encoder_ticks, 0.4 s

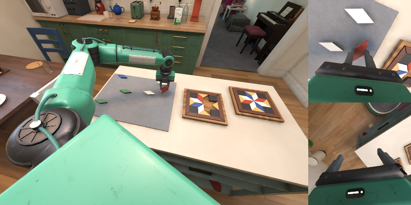R joints -6 119 13 111 119 -84 25, 457 -459 309, 0 0 -100, 0 100 0, 110. L joints 89 55 -101 95 88 -78 -107, 611 343 60, 1 0 -100, 53 -85 1, 33. Torso joints 641. Base. Head 38 49. Camera 116 48 579, 51 40 -76, 61 -79 0
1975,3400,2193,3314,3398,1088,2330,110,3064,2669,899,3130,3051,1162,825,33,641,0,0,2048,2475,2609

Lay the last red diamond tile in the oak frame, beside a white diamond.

1975,3400,2193,3314,3398,1088,2330,110,3088,2573,897,3132,3067,1141,1035,23,641,0,0,2048,2474,2609
